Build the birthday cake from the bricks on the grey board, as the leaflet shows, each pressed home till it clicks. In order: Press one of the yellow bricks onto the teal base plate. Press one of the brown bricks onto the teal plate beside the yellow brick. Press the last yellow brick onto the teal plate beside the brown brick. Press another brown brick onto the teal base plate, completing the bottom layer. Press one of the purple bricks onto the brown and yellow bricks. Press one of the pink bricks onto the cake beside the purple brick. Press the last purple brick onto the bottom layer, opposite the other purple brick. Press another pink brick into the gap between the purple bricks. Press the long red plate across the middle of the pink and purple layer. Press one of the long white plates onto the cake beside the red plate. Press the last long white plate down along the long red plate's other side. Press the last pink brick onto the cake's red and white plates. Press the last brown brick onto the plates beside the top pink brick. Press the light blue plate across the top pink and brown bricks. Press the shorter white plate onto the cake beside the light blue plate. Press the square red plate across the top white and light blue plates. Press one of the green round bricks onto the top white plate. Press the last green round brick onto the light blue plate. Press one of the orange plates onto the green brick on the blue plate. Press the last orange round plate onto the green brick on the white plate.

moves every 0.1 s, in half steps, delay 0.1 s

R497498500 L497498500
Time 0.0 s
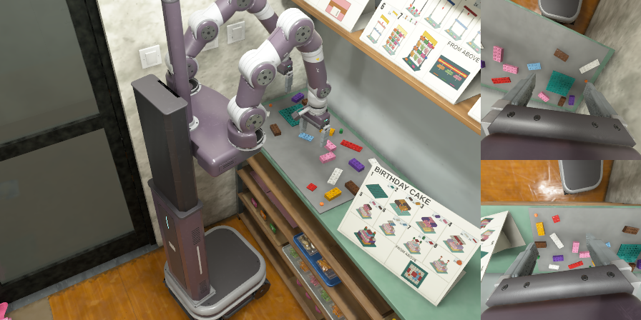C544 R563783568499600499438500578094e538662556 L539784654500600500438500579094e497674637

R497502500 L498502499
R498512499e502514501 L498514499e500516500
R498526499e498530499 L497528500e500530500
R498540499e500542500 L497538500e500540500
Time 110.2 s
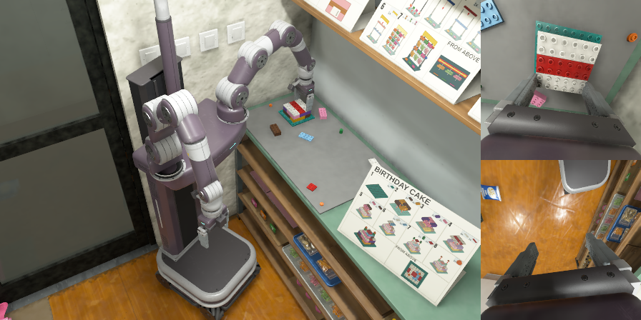C544 R472817485499600501562500578094e455696509 L572835686501600500454500589089e540723658

L498498499
hold
hold
hold
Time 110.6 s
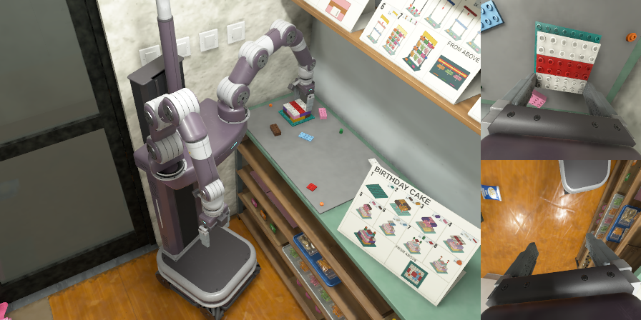C544 R473816486499600501562500578094e455696509 L572835686500600500454500589094e540722658

hold
L498480499
L501466498
L515468495500510500500
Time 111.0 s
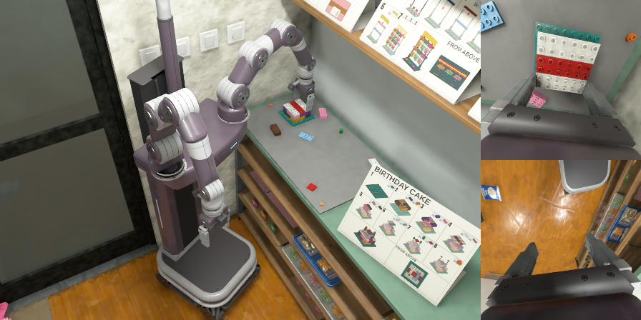C544 R473816486499600501562500578094e455696509 L572834686500600500455500589094e540721657

L535480493500522500469
L557500489500532500500
L571518486500540500500
L579526482501546498500
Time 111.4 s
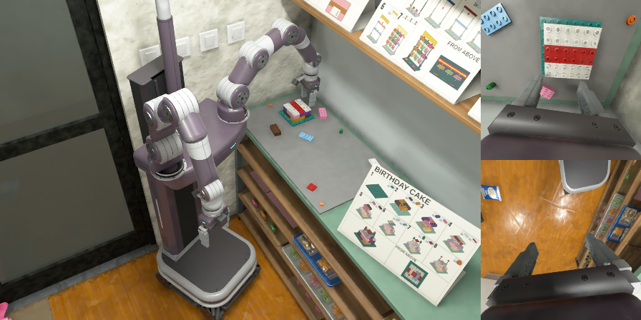C544 R473816486499600501562500578094e455696509 L579830684500600500468500595063e542721655

L574526483501544498500
L555526488501532498500
L533526492501520498500
L515518495501510498500
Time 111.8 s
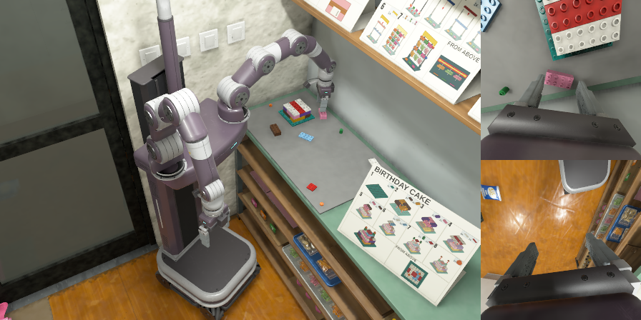C544 R473816486499600501562500578094e455696509 L595836681499600500497500600063e551732653

L503508499
hold
hold
hold
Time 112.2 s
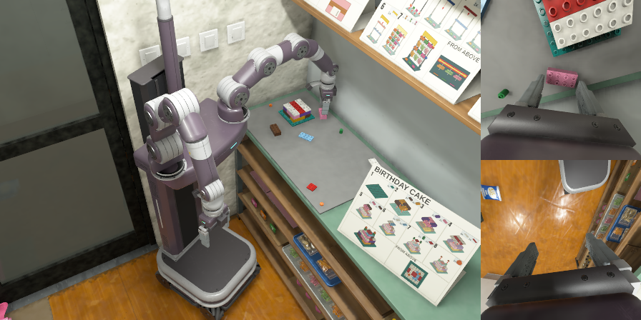C544 R473816486499600501562500578094e455696509 L597839681500600500502500600063e553735653

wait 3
L497508501
L497516501
L497516501500498500500
L498510499
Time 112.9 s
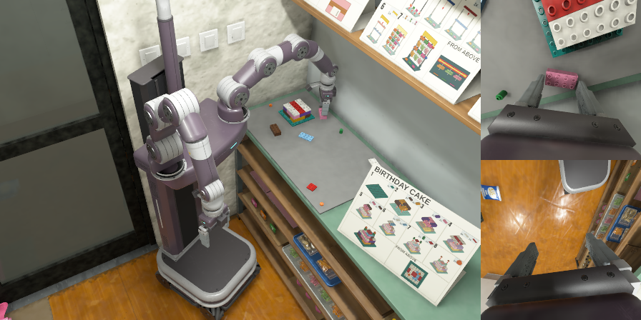C544 R473816486499600501562500578094e455696509 L597841681500600500502500600063e553737653

L498504499
L496502498501500498495
L496502498
L498502499500500500500
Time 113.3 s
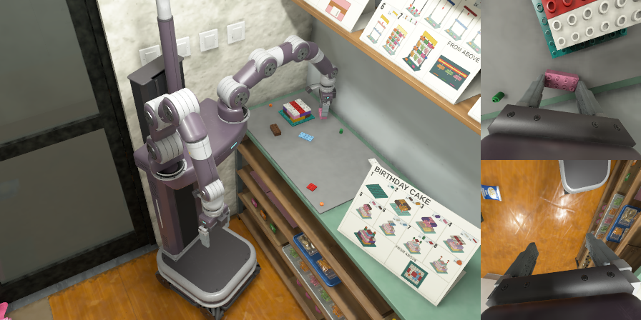C544 R473816486499600501562500578094e455696509 L597843681500600500501500600058e553738653

L500502500
hold
hold
L496500500500500500487
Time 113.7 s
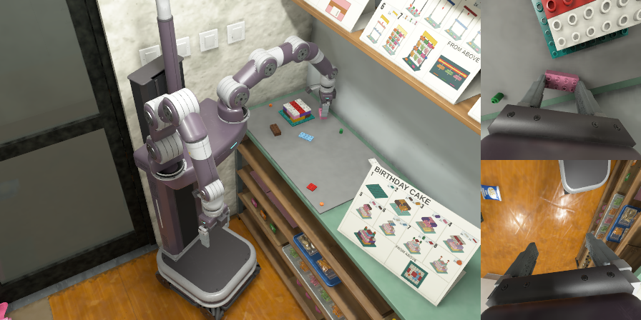C544 R473816486499600501562500578094e455696509 L597843681500600500501500600058e553738654

hold
hold
L498500499
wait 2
L498482499
